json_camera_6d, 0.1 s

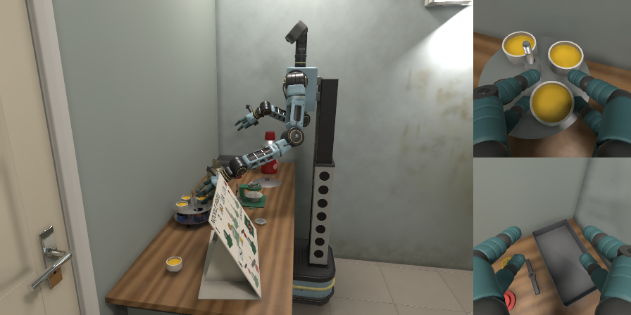R 33 -210 2104, -66 43 61, 58 -23 78, 67, tips 19 -42 131, 19 42 131, -19 42 131, -19 -42 131. L -165 177 1474, -78 62 9, -11 -28 95, 29, tips 19 24 129, 19 -21 129, -19 -32 131, -19 32 131. Base. Camera 684, -1 -96 -28
{"right": {"position": [0.033, -0.210, 2.104], "rotation": [-0.476, -0.874, 0.094, 0.577, -0.230, 0.783], "gripper": 0.067, "thumb": [0.019, -0.042, 0.131], "index": [0.019, 0.042, 0.131], "middle": [-0.019, 0.042, 0.131], "ring": [-0.019, -0.042, 0.131]}, "left": {"position": [-0.165, 0.177, 1.474], "rotation": [-0.614, -0.736, -0.284, -0.109, -0.278, 0.954], "gripper": 0.029, "thumb": [0.019, 0.024, 0.129], "index": [0.019, -0.021, 0.129], "middle": [-0.019, -0.032, 0.131], "ring": [-0.019, 0.032, 0.131]}, "base": [0.000, 0.000, 0.000]}

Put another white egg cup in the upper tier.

{"right": {"position": [0.034, -0.210, 2.104], "rotation": [-0.476, -0.875, 0.094, 0.577, -0.230, 0.783], "gripper": 0.068, "thumb": [0.019, -0.042, 0.131], "index": [0.019, 0.042, 0.131], "middle": [-0.019, 0.042, 0.131], "ring": [-0.019, -0.043, 0.131]}, "left": {"position": [-0.166, 0.178, 1.475], "rotation": [-0.615, -0.736, -0.284, -0.108, -0.278, 0.955], "gripper": 0.048, "thumb": [0.019, 0.036, 0.131], "index": [0.019, -0.035, 0.131], "middle": [-0.019, -0.035, 0.131], "ring": [-0.019, 0.035, 0.131]}, "base": [0.000, 0.000, 0.000]}
